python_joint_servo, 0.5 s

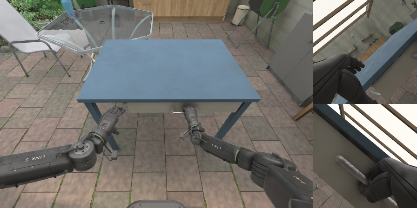R joints 34 30 -77 63 -84 -45 144, 620 -164 694, 79 13 -60, 59 10 80, 0, tips 13 37 101, 18 44 105, 4 39 104, -10 40 101, -22 40 91. L joints 36 65 -80 135 -32 -55 93, 445 153 846, 57 -16 -81, -78 22 -59, 81, tips 12 11 103, 17 -89 104, 3 -90 105, -11 -90 102, -23 -88 85. Torso joints 673. Base. Head 0 50. Camera 130 0 1339, 64 0 -77, 0 -100 0
right.servo_j([0.597, 0.518, -1.339, 1.093, -1.459, -0.780, 2.520])
right.gripper.move(0.000)
right.move_thumb(0.013, 0.037, 0.101)
right.move_index(0.018, 0.044, 0.105)
right.move_middle(0.004, 0.039, 0.104)
right.move_ring(-0.010, 0.040, 0.101)
right.move_little(-0.022, 0.040, 0.091)
left.servo_j([0.635, 1.136, -1.402, 2.350, -0.550, -0.955, 1.619])
left.gripper.move(0.081)
left.move_thumb(0.012, 0.011, 0.103)
left.move_index(0.017, -0.089, 0.104)
left.move_middle(0.003, -0.090, 0.105)
left.move_ring(-0.011, -0.090, 0.102)
left.move_little(-0.023, -0.088, 0.085)
torso.move(0.673)
base.move(0.000, 0.000, 0.000)
head.move(0.000, 0.871)

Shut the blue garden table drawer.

right.servo_j([0.597, 0.520, -1.338, 1.097, -1.457, -0.781, 2.517])
right.move_thumb(0.011, 0.039, 0.100)
right.move_index(0.018, 0.042, 0.105)
right.move_middle(0.003, 0.038, 0.104)
right.move_ring(-0.010, 0.039, 0.101)
right.move_little(-0.023, 0.041, 0.091)
left.servo_j([0.635, 1.137, -1.402, 2.352, -0.551, -0.956, 1.620])
left.move_thumb(0.012, 0.010, 0.104)
left.move_index(0.017, -0.090, 0.105)
head.move(-0.003, 0.871)
